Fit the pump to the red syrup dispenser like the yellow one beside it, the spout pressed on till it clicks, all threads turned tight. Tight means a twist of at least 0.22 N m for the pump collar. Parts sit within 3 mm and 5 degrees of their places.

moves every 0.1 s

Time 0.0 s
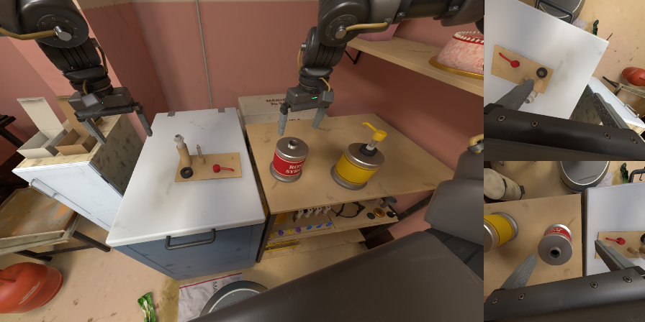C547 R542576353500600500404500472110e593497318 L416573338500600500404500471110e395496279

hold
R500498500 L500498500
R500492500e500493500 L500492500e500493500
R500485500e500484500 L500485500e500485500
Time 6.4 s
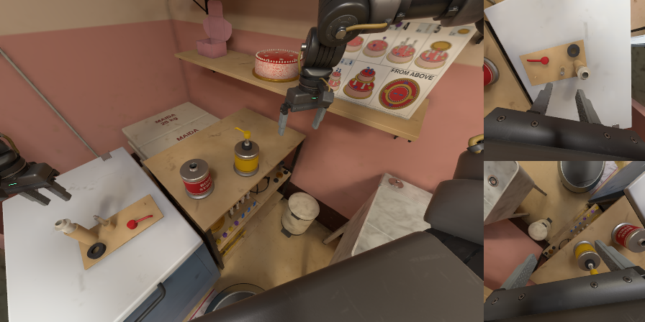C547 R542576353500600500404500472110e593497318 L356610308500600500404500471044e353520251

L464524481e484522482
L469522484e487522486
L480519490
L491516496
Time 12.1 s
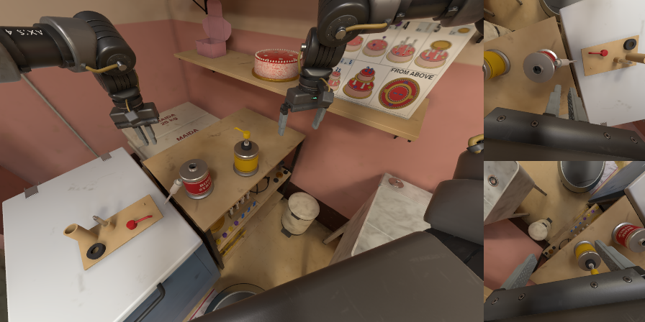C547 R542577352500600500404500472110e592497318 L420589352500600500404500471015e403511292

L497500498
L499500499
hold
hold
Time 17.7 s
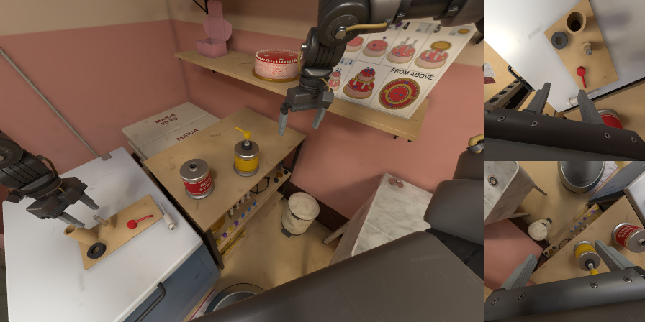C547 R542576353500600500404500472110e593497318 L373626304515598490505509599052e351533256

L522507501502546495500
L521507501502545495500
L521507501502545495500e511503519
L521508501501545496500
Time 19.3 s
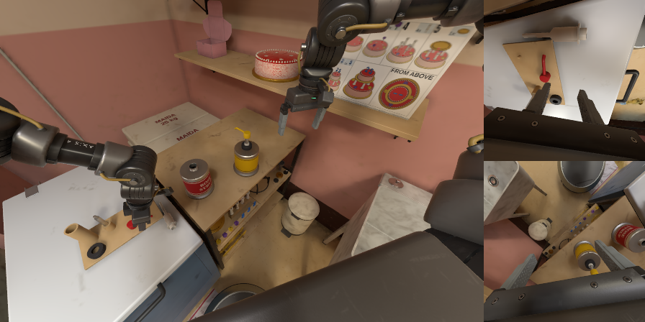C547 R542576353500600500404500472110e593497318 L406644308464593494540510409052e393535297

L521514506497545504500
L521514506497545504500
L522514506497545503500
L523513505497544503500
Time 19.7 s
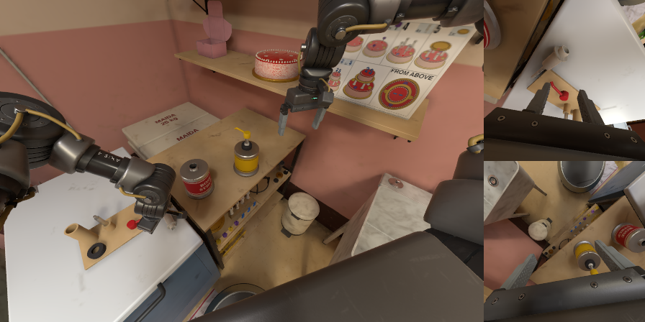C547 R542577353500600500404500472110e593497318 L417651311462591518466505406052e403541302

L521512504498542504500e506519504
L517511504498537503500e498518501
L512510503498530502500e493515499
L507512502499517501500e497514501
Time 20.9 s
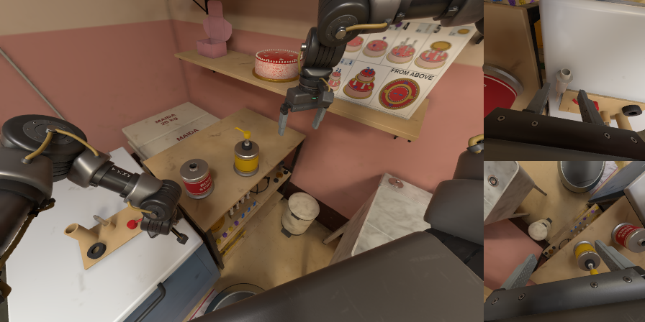C547 R542576353500600500404500472110e593497318 L425659313472590533424500435052e404552303

L499510501e494514498
L500516501e491524496
L499520501e493525496
L499521501
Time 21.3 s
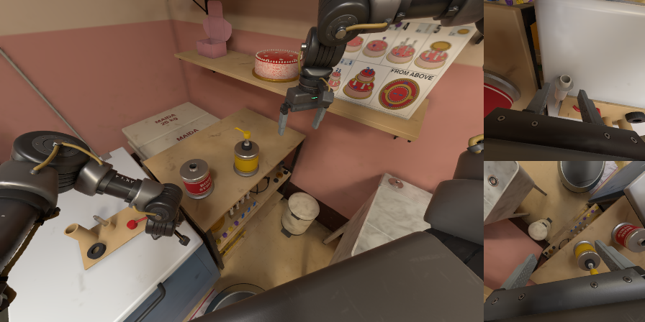C547 R542576353500600500404500472110e593497318 L425666313472590533424500435052e402560302

L500521500
L501517500e499517497
L501512500e497516496
L500506500e497509497
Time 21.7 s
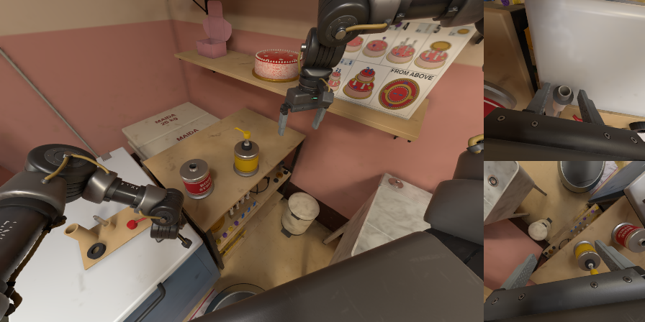C547 R542576353500600500404500472110e593497318 L425673313472590533424500435052e401567301

Le499503499
hold
L500500499500500500464
hold
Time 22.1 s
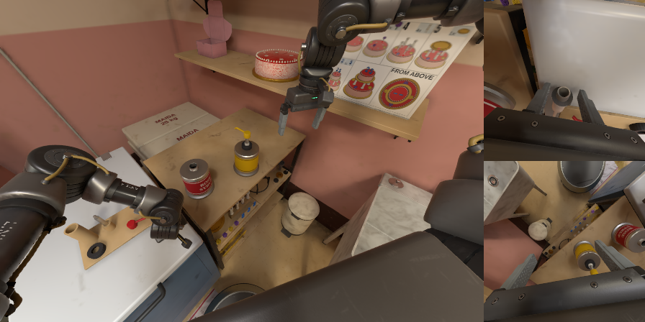C547 R542576353500600500404500472110e593497318 L425673313472590533424500435052e401568301

hold
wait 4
L500500500500500500493
hold
L500499500500500500504
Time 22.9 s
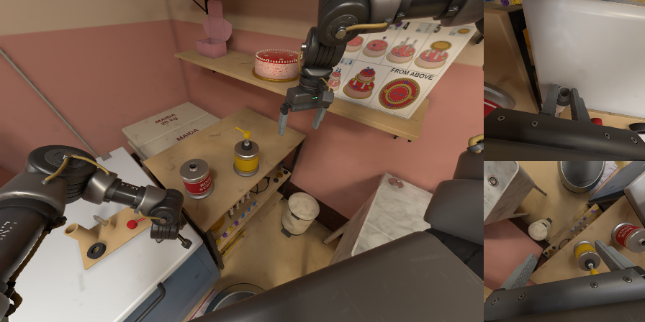C547 R542576353500600500404500472110e593497318 L424673313472590533424500435023e401568301

hold
hold
L500500500
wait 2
L500492500
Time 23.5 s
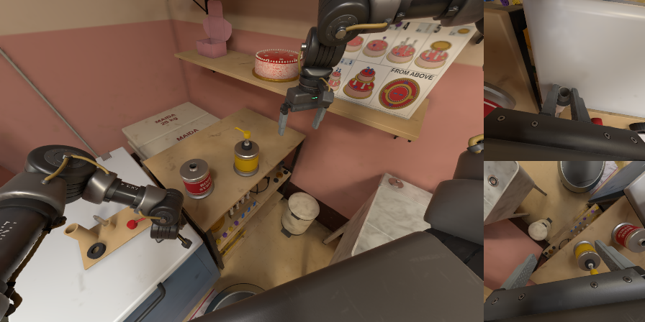C547 R542576353500600500404500472110e593497318 L425673313472590533424500435023e401567301

L500483500
L500473500
L500468499
L501468499498498498500
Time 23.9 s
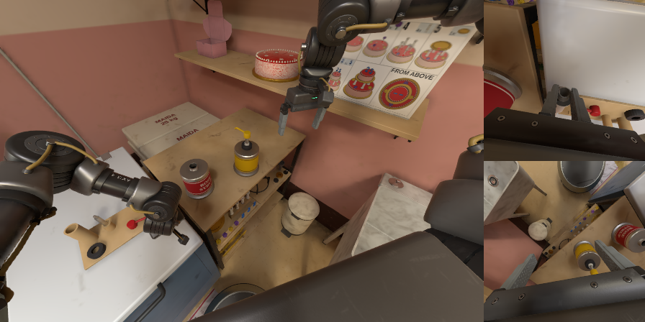C547 R542576353500600500404500472110e593497318 L425662313472590533424500435023e400559302

L501471499496496495500
L502472498491491488500
L503472496486487482500
L504469496484484478500
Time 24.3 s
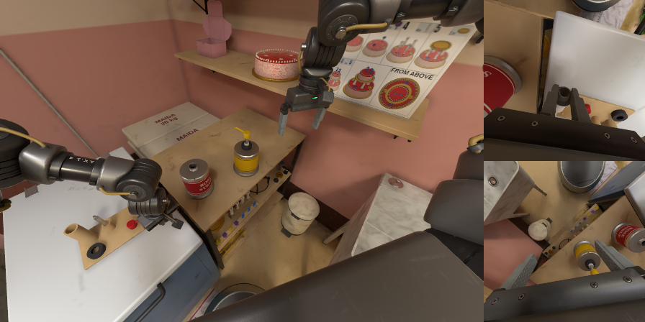C547 R542576353500600500404500472110e593497318 L425650312483597518433503426023e388547296

L505465496484484477500
L507462499484484477500
L508460502484484477500
L509457508486484476500
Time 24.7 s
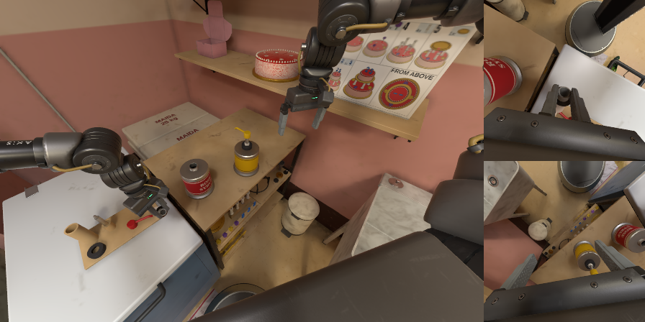C547 R542576353500600500404500472110e593497318 L428635312515599495453503412023e372540284

L510453515489485475500
L510451523492485475500
L510450528494486475500
L511450531495486476500
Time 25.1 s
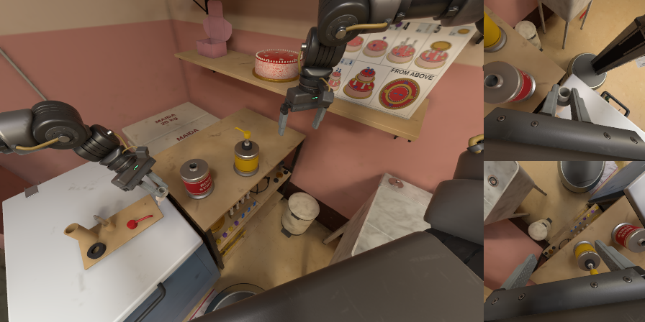C547 R542576353500600500404500472110e593497318 L433614320551586490475504403023e364539276

L511450532496486477500
L512451533496486477500
L511452536496486476500
L511460541496489480500
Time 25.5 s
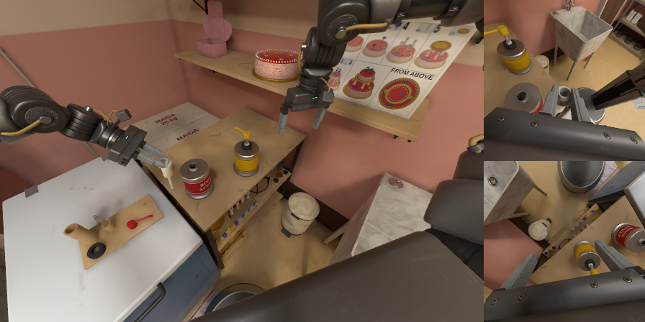C547 R542576353500600500404500472110e593497318 L437593334577563498496502400023e361543273

L511470546498492486500
L512483551499495493500
L512494554
L512500550
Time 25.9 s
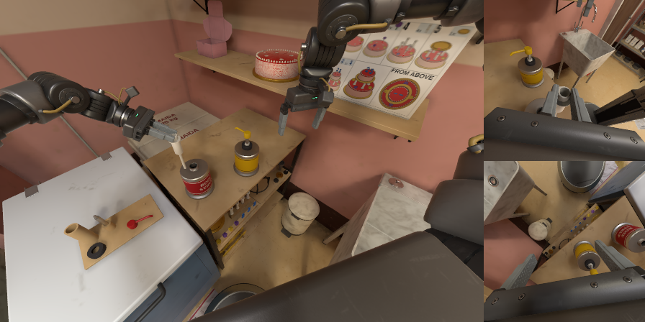C547 R542576353500600500404500472110e593497318 L442584358585552502503499400023e373542285

L510504542
L506510527
L502514513
L499511505
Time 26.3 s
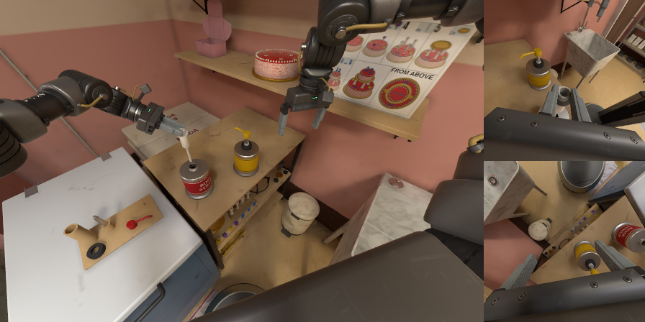C547 R542576353500600500404500472110e593497318 L444588368585553503504500400023e387542295

hold
hold
hold
hold
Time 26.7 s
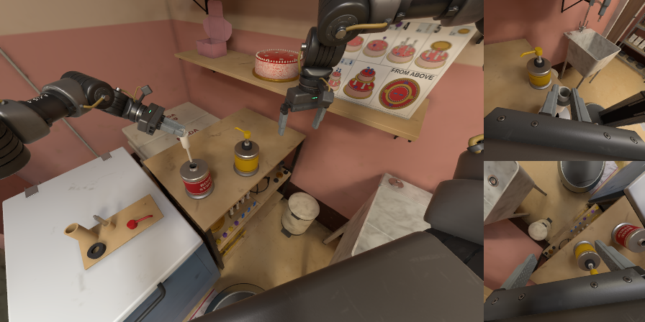C547 R542576353500600500404500472110e593497318 L444588368585553503504500400023e388542296

hold
L500508498
L500517497
L500529498500500499500
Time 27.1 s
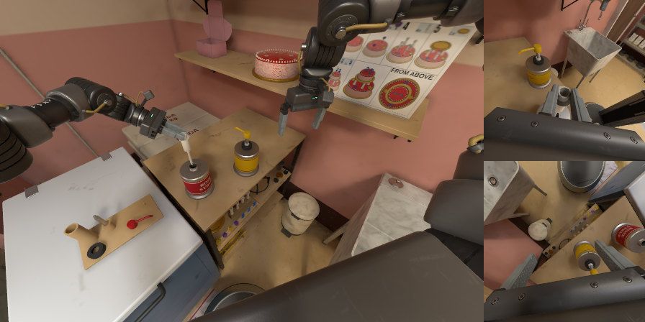C547 R542576353500600500404500472110e593497318 L444593368585553503504500400023e387544296

L499537500
L500544500
L500544500
L500541500
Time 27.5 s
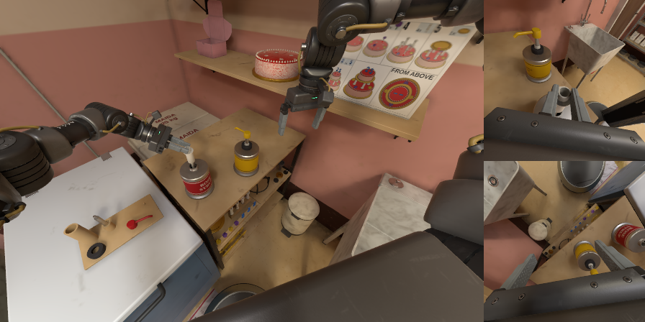C547 R542576353500600500404500472110e593497318 L444609367585552503504500400023e389555296

L500536500
L500534499
L500532499
L500527500
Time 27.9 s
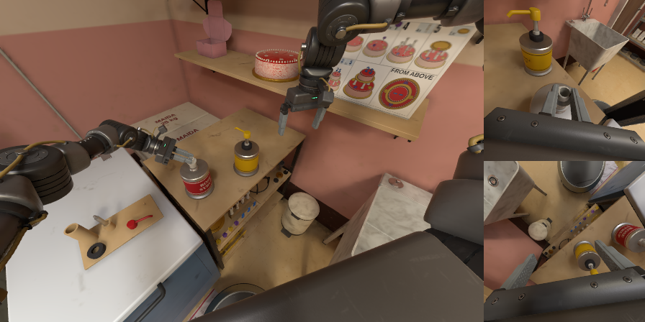C547 R542576353500600500404500472110e593497318 L444626367585552503504500400023e392564298

L499519500
L500514500
L500511499
L500506499
